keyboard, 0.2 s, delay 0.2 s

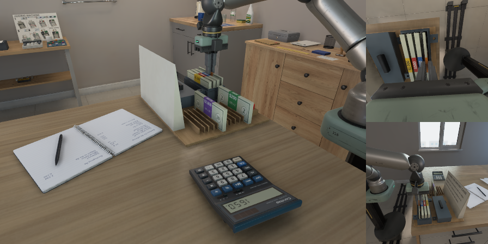R 96 259 856, 0 100 0, 89 0 46, 6. Base. Camera 350, -1 49 87, 100 1 0

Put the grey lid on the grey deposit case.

> r5 z13
